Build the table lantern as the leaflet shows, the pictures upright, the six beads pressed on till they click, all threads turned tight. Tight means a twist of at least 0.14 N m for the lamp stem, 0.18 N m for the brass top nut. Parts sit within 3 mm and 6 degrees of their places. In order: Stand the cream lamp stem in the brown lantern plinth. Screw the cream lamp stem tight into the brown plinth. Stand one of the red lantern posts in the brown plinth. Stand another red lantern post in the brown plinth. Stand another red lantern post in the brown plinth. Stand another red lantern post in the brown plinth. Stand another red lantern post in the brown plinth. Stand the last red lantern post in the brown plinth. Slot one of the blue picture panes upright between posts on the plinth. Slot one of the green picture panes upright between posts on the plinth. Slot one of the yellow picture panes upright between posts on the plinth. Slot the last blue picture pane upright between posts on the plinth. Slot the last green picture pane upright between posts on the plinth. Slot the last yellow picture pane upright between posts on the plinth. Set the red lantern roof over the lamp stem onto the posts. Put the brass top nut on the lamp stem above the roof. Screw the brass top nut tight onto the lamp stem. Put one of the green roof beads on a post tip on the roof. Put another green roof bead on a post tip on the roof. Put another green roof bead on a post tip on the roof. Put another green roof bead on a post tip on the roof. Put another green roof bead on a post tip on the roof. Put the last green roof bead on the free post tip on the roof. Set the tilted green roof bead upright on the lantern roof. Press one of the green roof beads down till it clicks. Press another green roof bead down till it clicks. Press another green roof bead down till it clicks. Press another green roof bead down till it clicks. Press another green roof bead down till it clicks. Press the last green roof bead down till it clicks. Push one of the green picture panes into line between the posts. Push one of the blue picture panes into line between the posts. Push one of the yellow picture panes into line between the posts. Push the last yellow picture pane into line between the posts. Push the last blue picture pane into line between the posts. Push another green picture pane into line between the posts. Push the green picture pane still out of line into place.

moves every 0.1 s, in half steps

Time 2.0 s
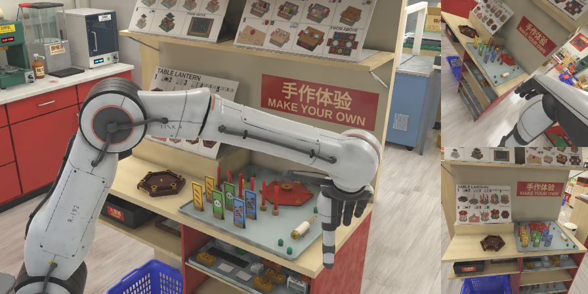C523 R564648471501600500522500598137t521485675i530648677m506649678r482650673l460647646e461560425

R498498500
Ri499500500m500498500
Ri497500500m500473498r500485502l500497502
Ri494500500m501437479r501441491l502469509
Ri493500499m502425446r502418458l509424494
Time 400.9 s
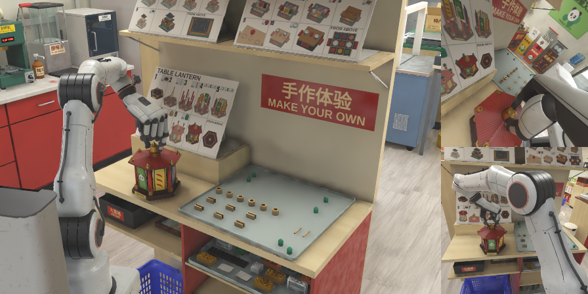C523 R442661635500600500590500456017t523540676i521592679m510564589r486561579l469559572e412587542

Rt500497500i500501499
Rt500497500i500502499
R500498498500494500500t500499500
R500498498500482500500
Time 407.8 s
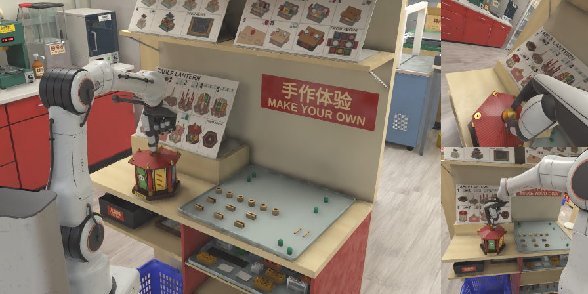C523 R443661635499600500512500599014t520540676i522586678m509564588r486561579l469559572e416574506

R497500495498542498500
R497500495498540498500
R497500495498540498500
R497500495498540498500
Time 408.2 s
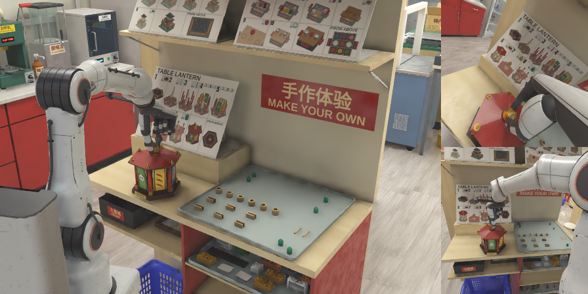C523 R443661635499600500542500591014t521541676i522587678m509564588r486561579l469559572e415574504

R497500495500540498500
R494500497498542498500
R494500497498546498500
R496500497498552498500
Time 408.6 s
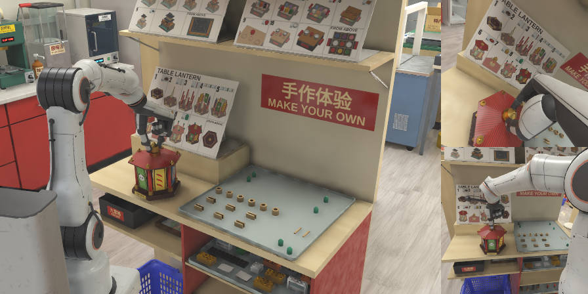C523 R443661635499600501570500572013t521541676i522587678m509564588r486561579l469559572e414574506

R496500497498560498500
R496500497498568498500
R494500497498572498500
R494500499496576499500
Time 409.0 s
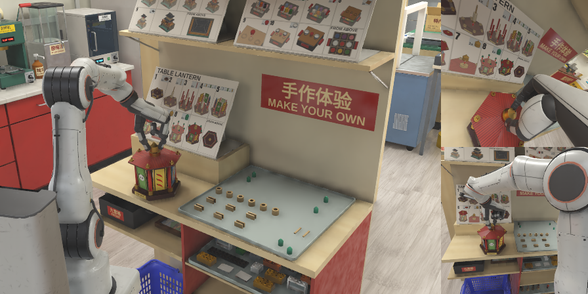C523 R443661635500600501596500527013t522541676i522587678m509564588r486561579l469559572e413576517

R494500499496576499500
R494500499498574500500
R494500499498570500500t502506499i501490498
R496500499496560499500t501503500i501495499
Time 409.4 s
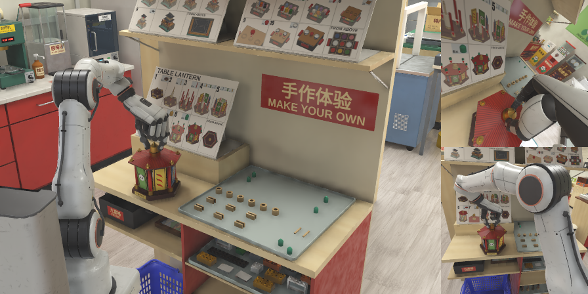C523 R442661634500600501596500473013t522542676i522588678m509564588r486561579l469559572e411582533

R496502501496548499500t500499500i500499500
R496502499498530502500i500500499
Rt500498500i500501499
Rt500497500i500501499
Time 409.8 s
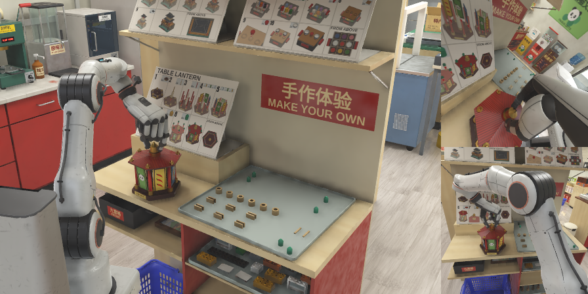C523 R442661635500600500590500456017t521540676i522591678m509564588r486561579l469559572e412587542

Rt500496500i500501500
Rt500499500i500501500
R500498498500490500500
R500498498500476500500
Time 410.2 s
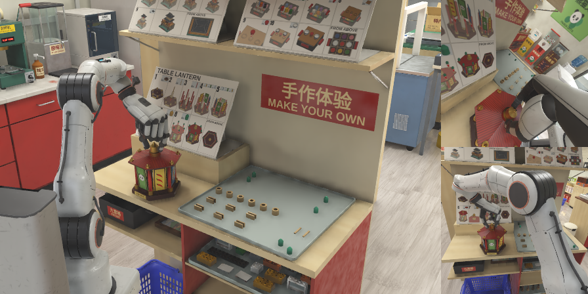C523 R442662635500600500592500461019t521538676i522593678m509564588r486561579l469559572e412586541

R500496498500456500500
R500498498500438500500
R501496496502426500500r501500500l499500500
R501496496502416502500
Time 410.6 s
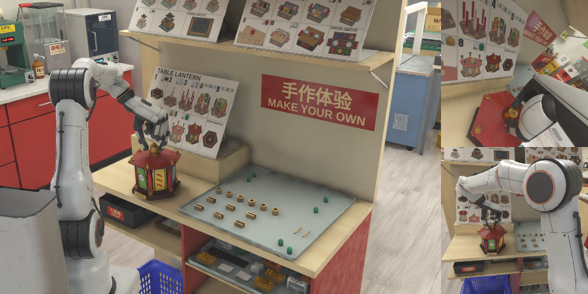C523 R442662635500600499600500510019t521538676i522593678m509564588r487561579l468559572e412580528

R501496496502412502500i500501500m500500502r500499501l500499501
R500498498504412501500
R501496496504416501500i500502500m500500503r499499502l501500502
R501496496504422503500m500497506r499499505l501499504
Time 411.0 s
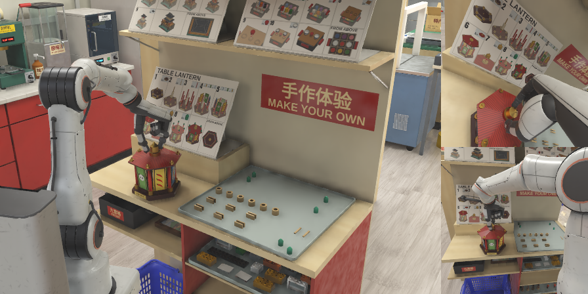C523 R442662634501600498573501569020t521538676i522595678m509563591r486560581l468558574e413575510

R502496498504432503500t500499500m500499504r500499505
R502496498504442503500m500499509r500496506l501498507
R502496498504448503500r500498508l500500505
R502498498504454503500m499501506l500500504
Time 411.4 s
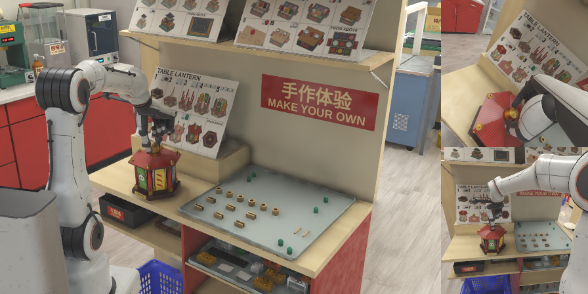C523 R442661635501600499537501593020t521537676i522596678m509561601r486556591l469557581e414574504

R502498498504456503500m499500503r500501504l501500502
R502496498502456502500m500500503l501500502
R502496498502456502500m500500503r500500501l501499502
R502498500502454502500
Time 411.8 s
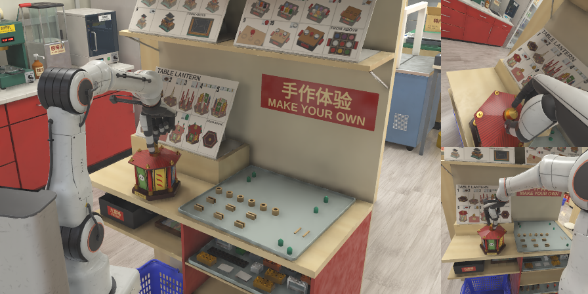C523 R442661635501600499503501600020t521537676i522596678m509561605r486557593l470556584e416574505

R502500500502452502500
R500498500501450504500
R500496500501444504500l500500501
R500498500502440502500
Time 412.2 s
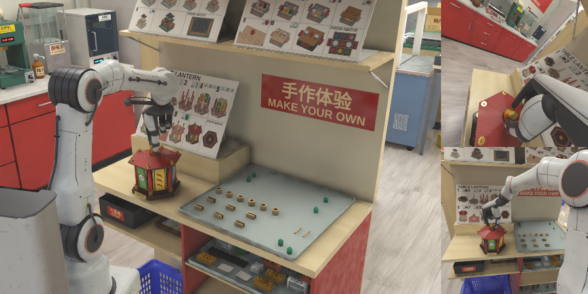C523 R442661635501600500463500593020t521537676i522596678m509562605r486557594l470556584e419575512

R500500500500434502500
R500498498499426504500
R502498500499420504500
R502500500499416504500
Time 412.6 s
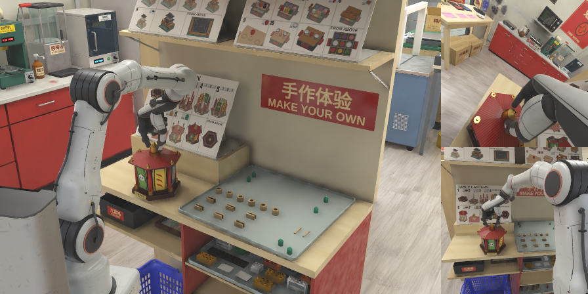C523 R442661635501600501419500558020t521537676i522596678m509562605r486557594l470556585e427580525

R498500500497418504500
R498500498498434502500
R498498498496454501500
R500498498496474501500
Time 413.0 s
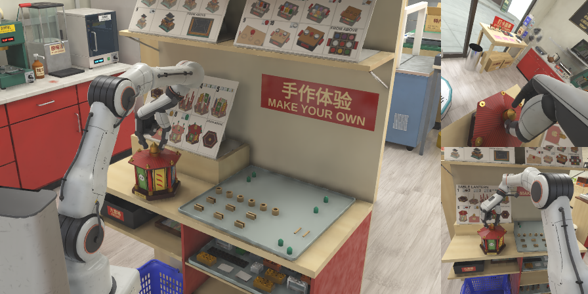C523 R442661635501600501401500517020t521537676i522596678m509562605r486557594l470556585e433588539

hold
R500500498498500502500
Rt500501501i499497500
Rt500503501i500495500
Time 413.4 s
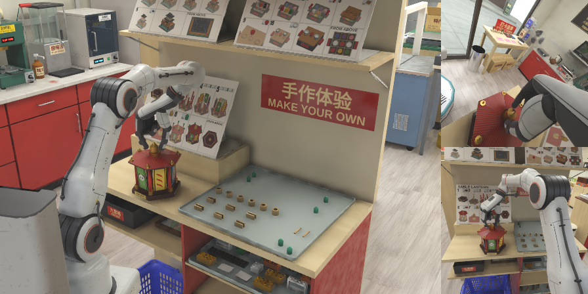C523 R442661635500600500401500516019t521538677i521594678m509562605r486557594l470556585e433589541

Rt500504500i500495500
Rt500506500i500494500
Rt500501500i500495500
Ri500494500
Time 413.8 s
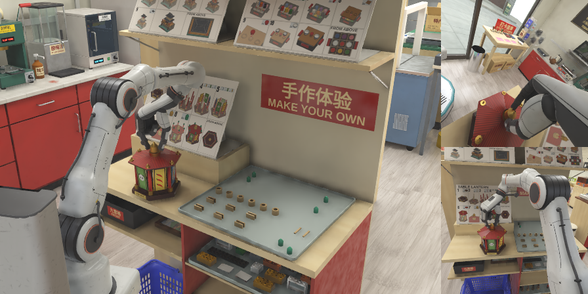C523 R442661635500600500401500516014t521539677i522588679m509562605r486557594l470556585e433589541

R498498498t500504499i500497499
Rt501510498i501494498m500500498r500501498l501500498
Rt501514497i501491497m500500495r500500496l501500496
Rt501514497i501490497r500500496
Ri502490497m500500495r500500496l501501496
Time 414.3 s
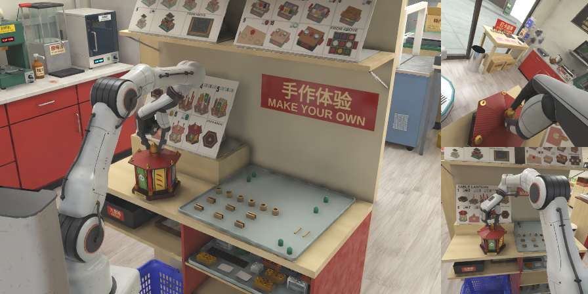C523 R442661635500600500401500516012t521541677i522587678m509562601r486557590l470556581e433589541

Rm500500496r500500496l501501496
Rm500500496r500501496
Rm500500496r500501496l500501497
Ri501490497m500500496r499501496l500501497
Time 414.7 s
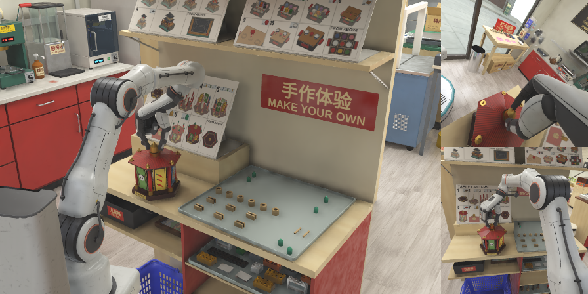C523 R442661635500600500401500516013t521541677i522587678m509562596r486558585l470557577e433589541

R498498498500502500500m500500496r499501496l500501497
R498498498500514500500m500500496l500501497
R498498498500528500500m500501496r500502498
R499498496500544500500
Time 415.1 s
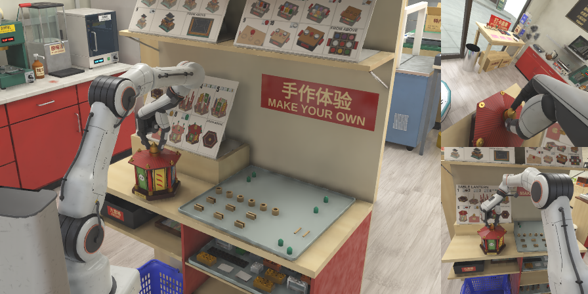C523 R442661635500600499404500527013t520541677i522587678m509563590r486559581l469559573e433587539

R498498498502560500500t503513497m500501498r500502499l500501499
R498498498502570500500
R498498498502574498500
R498498498502576498500
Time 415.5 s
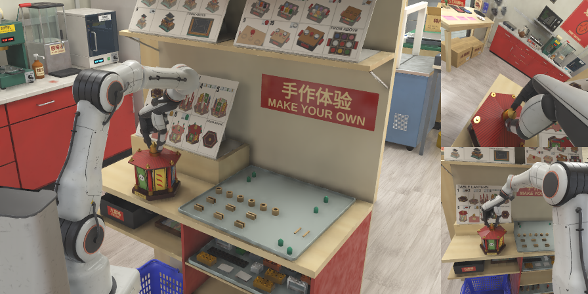C523 R442661635500600499428501570013t520541677i522587678m509564589r486560580l469560572e427580525

R497498495502578498500
R497500495502572498500
R496500497502562498500
R496498497500554498500
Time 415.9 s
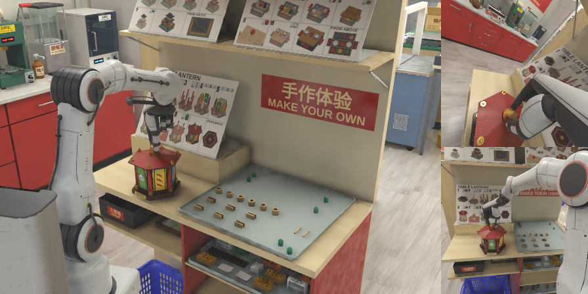C523 R442661635499600499474500597013t519541677i522587678m509564589r486560580l469560572e419575512

R496500497501550496500
R496500497501548496500t505513497r499501499
R496500497500544498500
R496500497500542498500
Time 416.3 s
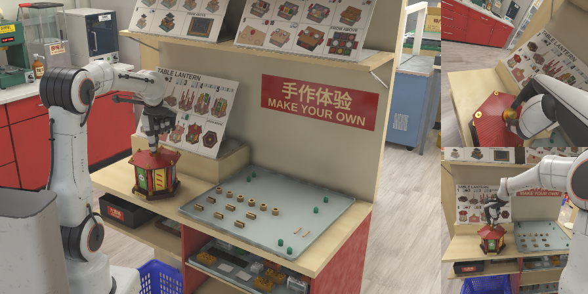C523 R443661635499600500510501600013t519542677i522588678m509564589r485561579l469560572e416574506

R496500497500542498500
R496500497500542498500
R496500497500540498500
R496500499498540498500
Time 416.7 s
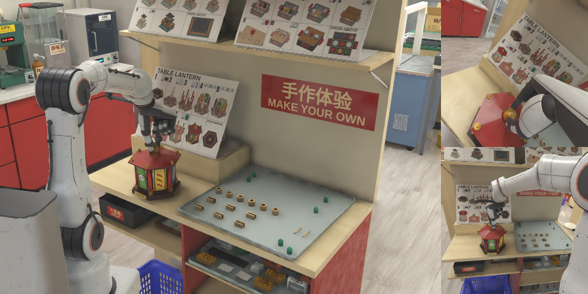C523 R443661635499600501540500592013t520542677i522588678m509564589r485561579l469560572e414574504

R496500499498542498500
R496500499498544498500t506511497
R496500499498546498500
R498500500498554498500
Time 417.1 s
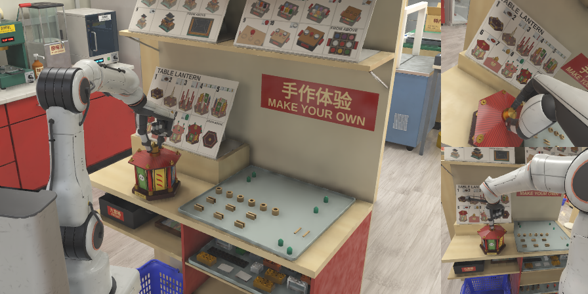C523 R442661635500600500568500573012t521543676i522588678m509564589r485561579l469560572e414574507

R496500499500562498500
R496500501498568498500
R496500501498574500500
R498500502498576500500
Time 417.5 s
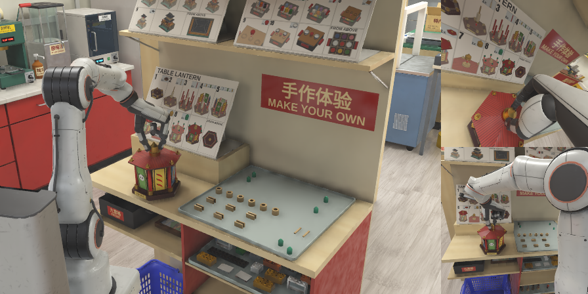C523 R442661635500600501595500530012t522543676i522589678m509564589r485561579l469560572e412576518

R498500502498576500500
R496500501498574500500
R498500502496568499500t502508498i501491498
R498498502496556499500t501503499i501497499
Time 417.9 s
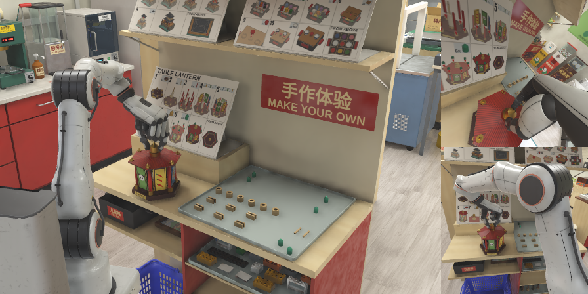C523 R442661634500600501597500476012t522543676i522589678m509564589r485561579l469560572e411583535

R498500502498542500500t500499500i500500499
R498500500500524502500t500498500i500501500
Rt500497500
R500498498t500497500i500501500
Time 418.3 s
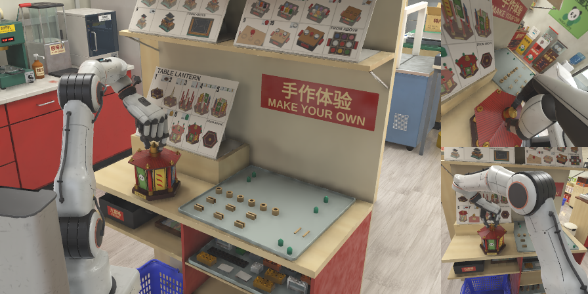C523 R442661635500600501590500456016t521541676i521592679m509564589r485561579l469560572e412587542

Rt500495500i500504499m500499503r500499502l500499502
Rt500497500l501497506
Rm500498510r500497508l501498504
R503498496m500500509r500498505l501498507
